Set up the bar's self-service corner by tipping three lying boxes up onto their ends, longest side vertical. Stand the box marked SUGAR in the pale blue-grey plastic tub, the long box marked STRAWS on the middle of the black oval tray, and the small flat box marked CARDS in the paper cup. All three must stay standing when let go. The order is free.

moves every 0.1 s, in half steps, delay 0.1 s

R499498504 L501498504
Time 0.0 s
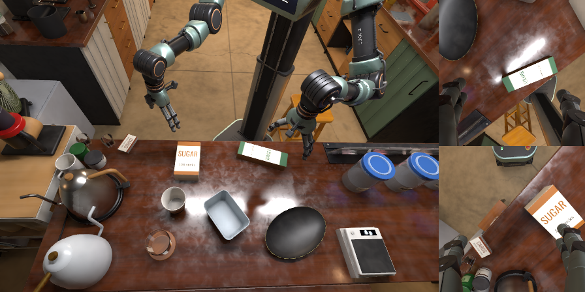C557 R453663385500600500573500432126t500425646i512574647m488574647e492605456 L566648352500600500427500568126t500575645i512426647m488426647e629618391

E497490
E491466
E485439
E481423
E482429
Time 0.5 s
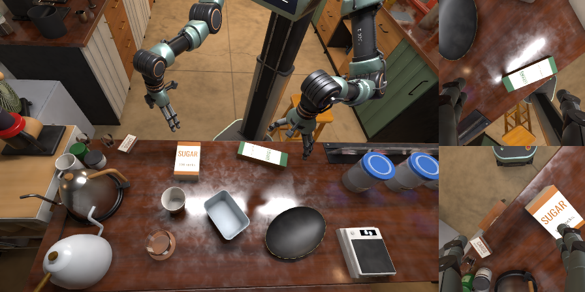C557 R453663386500600500573500432126t500425646i512574647m488574647e492605456 L566648352500600500427500568126t500575645i512426647m488426647e630618391

L499496503
hold
hold
hold
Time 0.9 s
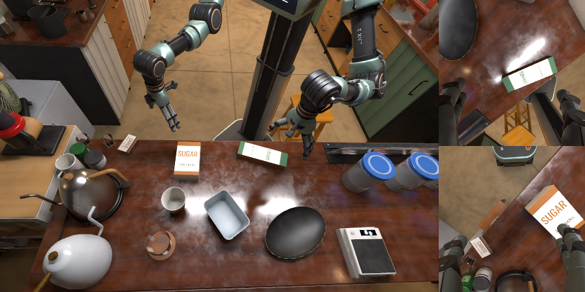C557 R453663386500600500573500432126t500425646i512574647m488574647e492605456 L566648352500600500427500568126t500575645i512426647m488426647e629618391

L502498504
hold
hold
R488462508498492501500 L500510513499516503500t500494500i500506500m500506500
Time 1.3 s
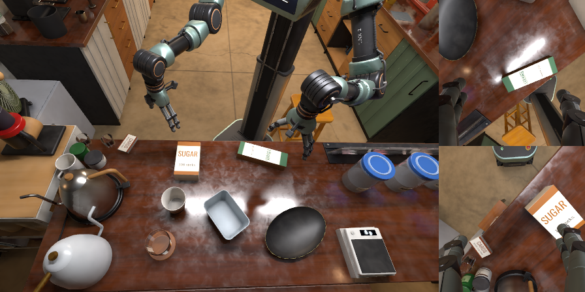C557 R453663385500600500573500432126t500425646i512574647m488574647e492605456 L566648352500600500427500568126t500575645i512426647m488426647e630618391

R472426511496484500500 L499522522498530505500t500488500i500512500m500512500
R462408513496480500500 L502526528498536505500t500488500i500512500m500512500
R459406517497478499500 L502524528498536505500t500496501i500501501m500501501
R457406516497478499500 L499526527498538505500t500487502i500509502m500509502
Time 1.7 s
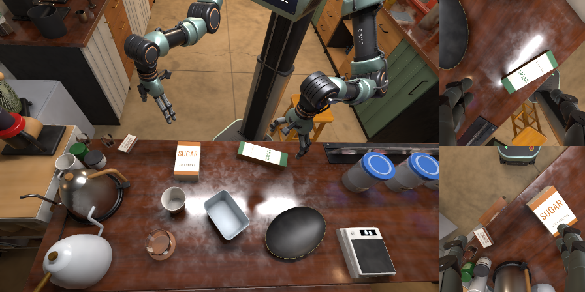C557 R449651387500600498579499439126t500425646i512574647m488574647e490604456 L566652355497600500440499580110t500564646i512437647m488437647e633618394

R451404514496478500500 L498526525499538507500t500501499i500503499m500503499
R448408515496478502500 L498526525499538507500t500501499i500501499m500501499
R446412516496478502500 L500524524496536506500t500502499i500498499m500498499
R441410516496478500500 L500526524497538508500t500483501i500511501m500511501
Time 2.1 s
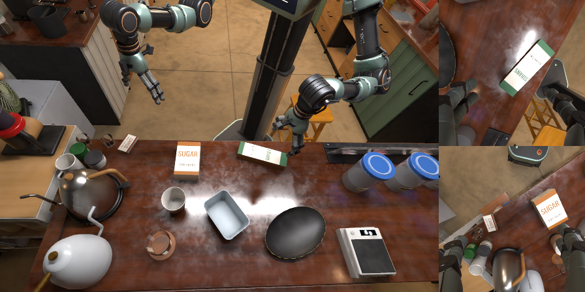C557 R439632389500600495588498452126t500425646i512574647m488574647e482597455 L566658359493600500464497593103t500561646i512441647m488441647e637618398

R440414519497480499500 L500524524499536507500t500499499i500500499m500500499
R436414519497480499500 L500522524498536505500i500498499m500498499
R436420519496478500500 L499522522498536505500
R436422519496478500500 L500520520499538507500
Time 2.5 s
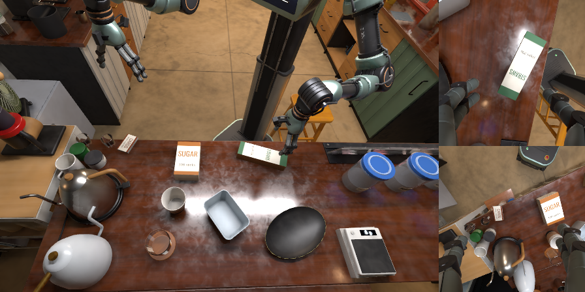C557 R426614392501600493594497467126t500425646i512574647m488574647e470585455 L566664364488599501490498600097t500557646i512443647m488443647e641618403

R440430519496480502500 L502518519499536507500
R446434516496482502500 L502516519498536505500
R456444514496486502500 L500516515498534505500
R475466512498492501500 L501510511500522504500
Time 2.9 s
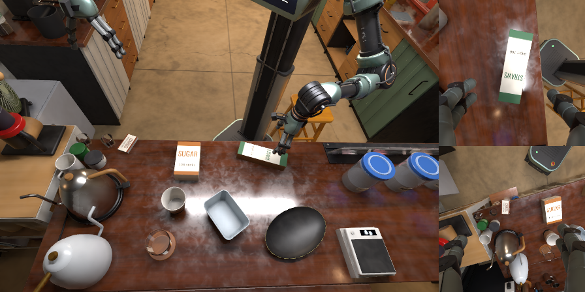C557 R413599395502600491598496482126t500425646i512574647m488574647e461568457 L566668368484599504518499598103t500561645i512440646m488440646e644618406

L503502505499508503500
hold
hold
hold
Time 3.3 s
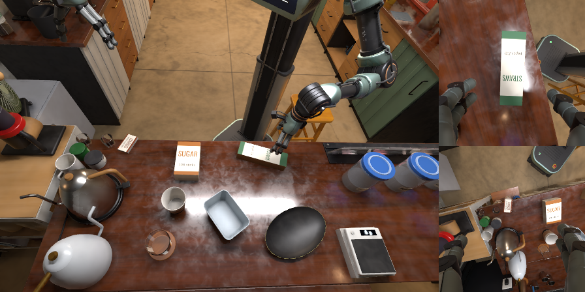C557 R409595396503599490599496485126t500425646i512574647m488574647e459561458 L566670369483598505528500596103t500561645i512440646m488440646e645618406

R502498504
L500496504
L501496506
hold
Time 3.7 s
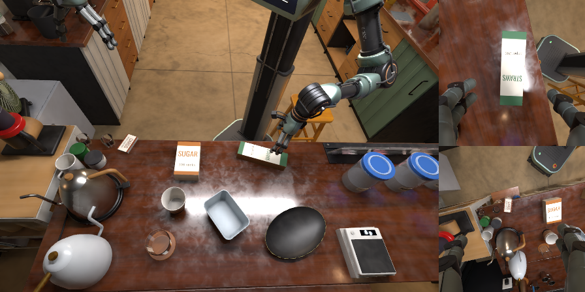C557 R409595396502599490599496485126t500425646i512574647m488574647e459561458 L566670369483598505527500596103t500561645i512440646m488440646e645618406

hold
hold
R503502505 L501502502
R503514505e500512500 L501512502e496520500
R503530505e500526500 L501528502e495536498
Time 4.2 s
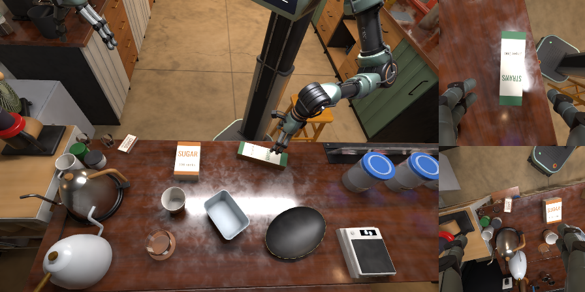C557 R409595396502599490599496485126t500425646i512574647m488574647e459561458 L566670369483598505527500596103t500561645i512440646m488440646e645618407

R502546504e500540500 L501544502e495548503
R502550504e500546500 L501550502e492552506
R500548504e498544501 L502546504e494550505
R501544506e498540501 L502544504e495548503
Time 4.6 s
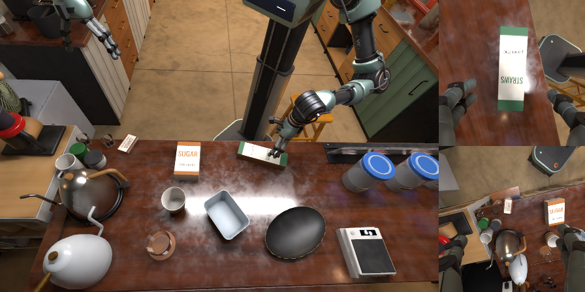C557 R409604395502599490599496485126t500425646i512574647m488574647e459570458 L566678369483598505527500596103t500561645i512440646m488440646e644626407

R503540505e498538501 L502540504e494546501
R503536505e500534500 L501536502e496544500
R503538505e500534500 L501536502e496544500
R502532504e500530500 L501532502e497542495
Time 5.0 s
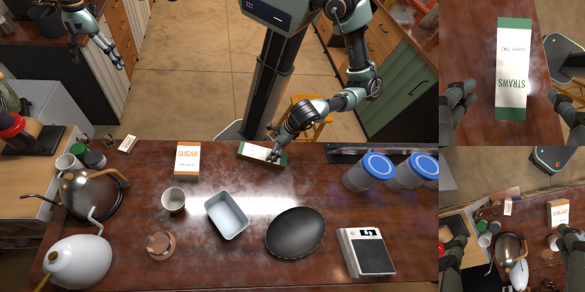C557 R409613396502599490599496485126t500425646i512574647m488574647e459579458 L566688369483598505527500596103t500561645i512440646m488440646e644635408

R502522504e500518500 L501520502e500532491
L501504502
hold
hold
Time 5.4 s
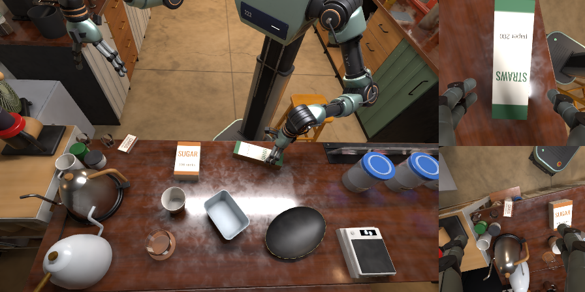C557 R409618395502599490599496485126t500425646i512574647m488574647e459584458 L566692369483598505527500596103t500561645i512440646m488440646e645641406

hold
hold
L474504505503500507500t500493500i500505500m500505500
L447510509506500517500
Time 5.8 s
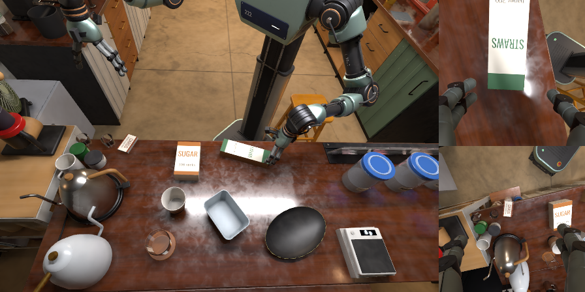C557 R409618396502599490599496485126t500425646i512574647m488574647e459584458 L566692369483598505527500596103t500561645i512440646m488440646e645641406

L437516511506500522500i500505500m500505500
R501498506 L443526511506500522500i500506500m500506500
L462540509502500514500
L485550505t500499500
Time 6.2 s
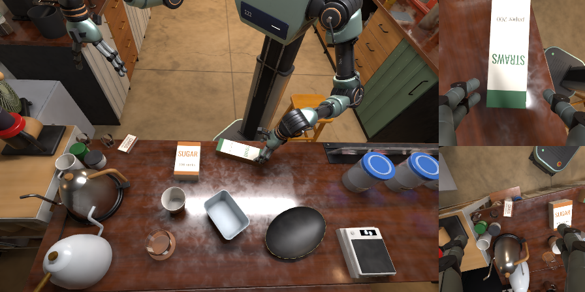C557 R409618396502599490599496485126t500425646i512574647m488574647e459584458 L554696371470595509527499596091t500554645i512446646m488446646e636649412

L495548504t500498500
L499540503t500495501i500506501m500506501
L499524503t500498500i500501500m500501500
Li500499500m500499500
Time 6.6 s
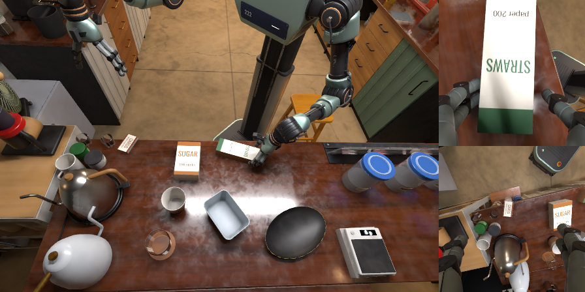C557 R409618396502599490599496485126t500425646i512574647m488574647e459584458 L551706371467594509527500596085t500552645i512450647m488450647e631653418

hold
hold
L482496504
L461496507500498500500
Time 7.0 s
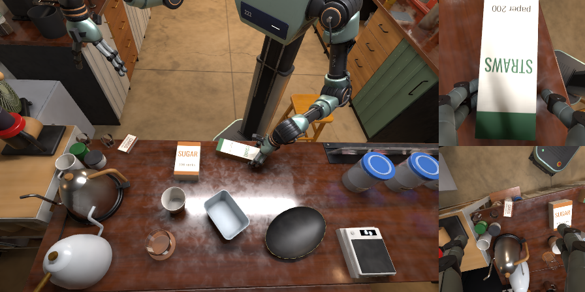C557 R409618396502599490599496485126t500425646i512574647m488574647e459584458 L551708371467594509527500596084t500551645i512450647m488450647e630653418

L455496508
L461498507
L476496505
hold
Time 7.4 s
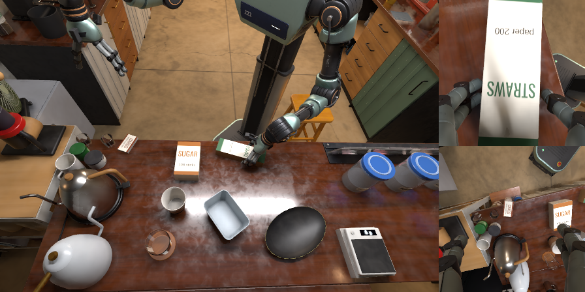C557 R409618396502599490599496485126t500425646i512574647m488574647e459584458 L543707372467594509527500596085t500551645i512450647m488450647e620658422

hold
hold
hold
hold
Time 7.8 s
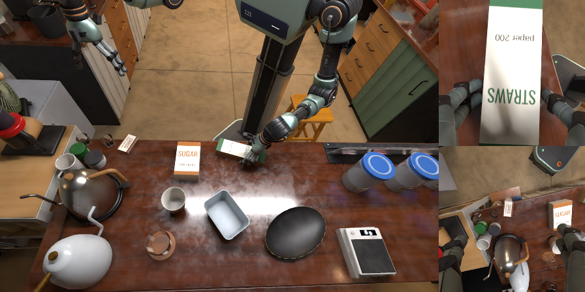C557 R409618396502599490599496485126t500425646i512574647m488574647e459584458 L542707373467594509527500596085t500551645i512450647m488450647e619658422

L500500500
hold
hold
hold
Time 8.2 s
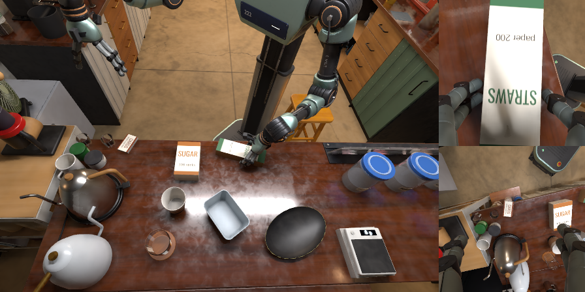C557 R409618396502599490599496485126t500425646i512574647m488574647e459584458 L542707372467594509527500596085t500551645i512450647m488450647e619658422

Lt500492500i500508500m500508500
Lt500488500i500512500m500512500
Li500512500m500512500
Lt500493500i500505500m500505500
Lt500501500i500504500m500504500
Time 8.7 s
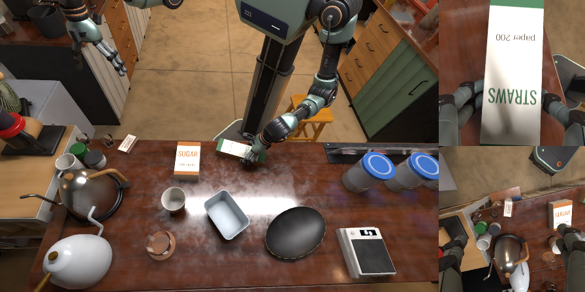C557 R409618396502599490599496485126t500425646i512574647m488574647e459584458 L542707372467594509527500596067t500543645i512458647m488458647e619658422

Lt500486498i500514498m500514498
Lt500473494i500524495m500524495
Lt500468492i500526494m500526494
Lt500463489i500530493m500530493
Lt500464490i500529494m500529494
Lt500467491i500528494m500528494
Lt500468492i500527494m500526494
Lt500469493i500526495m500526495
L505486496497502497500t500470493i500525495m500525495
L509466485488506488500t500471493i500524495m500524495
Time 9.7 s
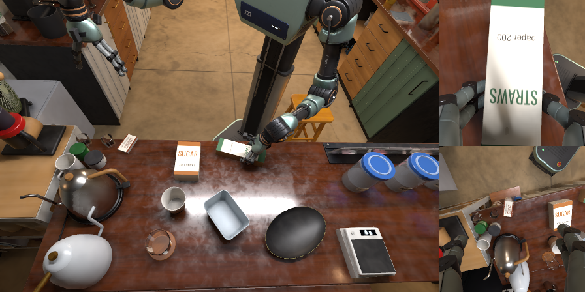C557 R409618396502599490599496485126t500425646i512574647m488574647e459584458 L542707372467594509527500596062t500542645i512462646m488462646e619658422

L514448467482510480500
L518440452479512479500
L523438441477514478500t500472494
L529440434476516476500
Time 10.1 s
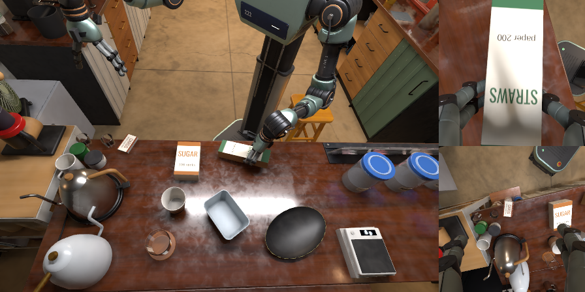C557 R409618396502599490599496485126t500425646i512574647m488574647e459584458 L545699366479598500533507594063t500542645i512462646m488462646e615658418

L532444430476516476500
L530450431476514476500
L528452432475514474500
L528454436477514473500
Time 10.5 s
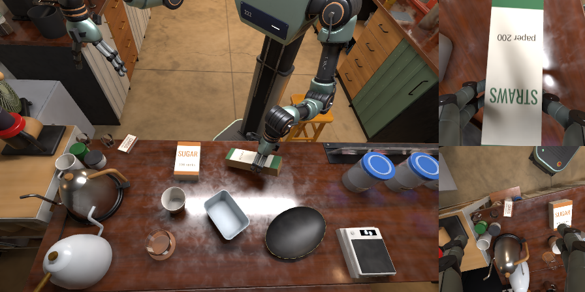C557 R409618396502599490599496485126t500425646i512574647m488574647e459584458 L551688350495599484545517588063t500542645i512462646m488462646e611656409

L528458441478512472500
L530460440478512472500
L529464443478512472500
L529464445476512472500
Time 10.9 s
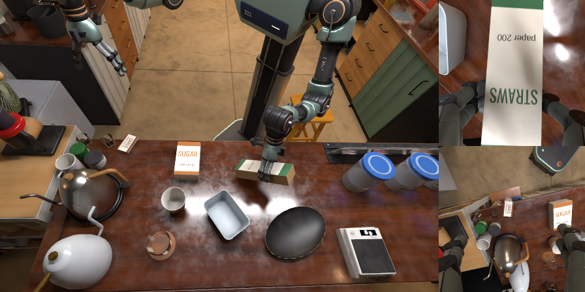C557 R409618396502599490599496485126t500425646i512574647m488574647e459584458 L557679336512594468557520580063t500542645i512462646m488462646e605655404

L529466449478510471500
L528470452478508471500
L529472453478508471500
L531472453478510471500
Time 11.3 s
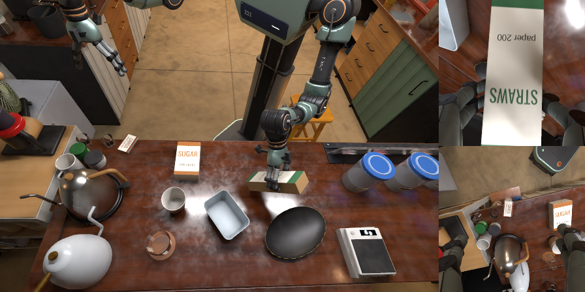C557 R409618396502599490599496485126t500425646i512574647m488574647e459584458 L564672324527584453567519572063t500542645i512462646m488462646e601654403

L533474452479510470500
L535478453479508470500
L535484453479508470500
L537488452479510470500
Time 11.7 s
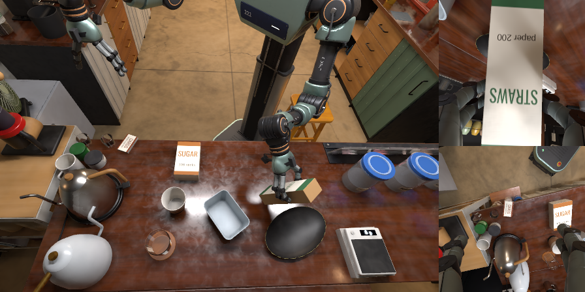C557 R409618396502599490599496485126t500425646i512574647m488574647e459584458 L570667313540568439575514565063t500542645i512462646m488462646e600654402

L537496452479510470500
L537504447478510471500
L535514446478510472500
L532524450482512475500
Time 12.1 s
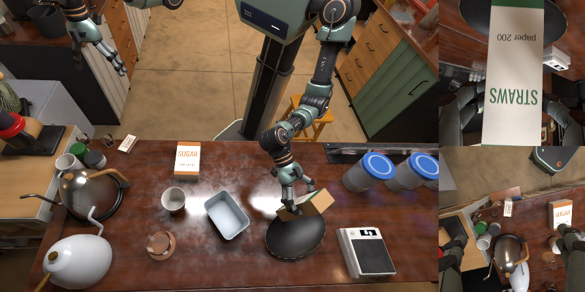C557 R409618396502599490599496485126t500425646i512574647m488574647e459584458 L578666302549548427581505558063t500542645i512462646m488462646e603654402

L523522465487510482500
L510512484
hold
L498496505498500501500
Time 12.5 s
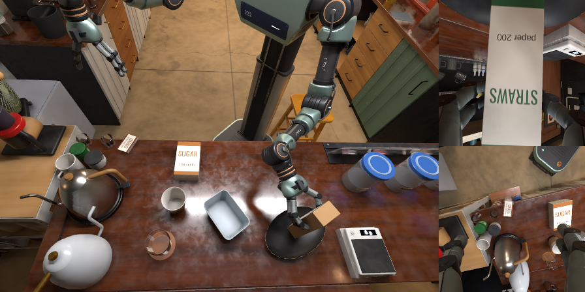C557 R409618395502599490599496485126t500425646i512574647m488574647e459584458 L583671293550535420585499553063t500542645i512462646m488462646e605653401

hold
hold
L499520503
L497544503
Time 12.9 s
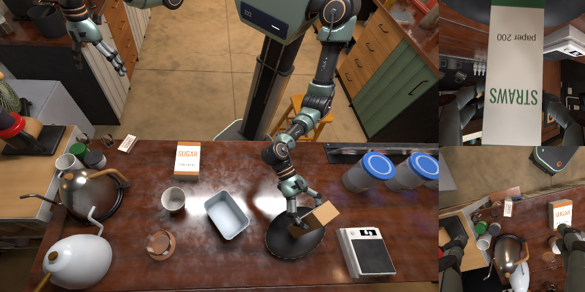C557 R409618396502599490599496485126t500425646i512574647m488574647e459584458 L583670293550534420585500553063t500542645i512462646m488462646e605653401

L497546503
L499532503
L500516504
hold
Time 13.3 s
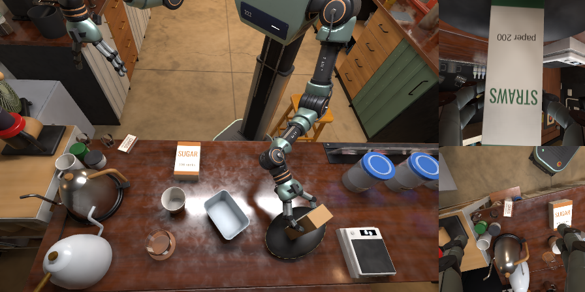C557 R409618395502599490599496485126t500425646i512574647m488574647e459584458 L582679293550534420585500553063t500542645i512462646m488462646e603654403

L502504504
hold
L501498502500500500500
hold
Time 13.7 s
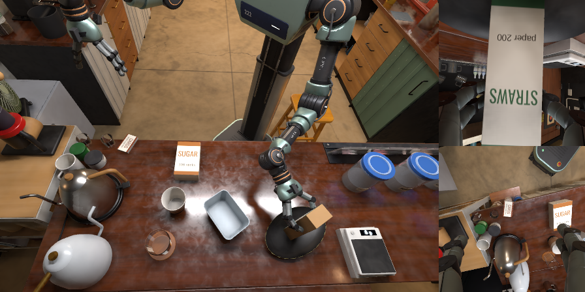C557 R409618396502599490599496485126t500425646i512574647m488574647e459584458 L582679293549534420585500553063t500542645i512462646m488462646e603654403

hold
hold
L501496502
hold
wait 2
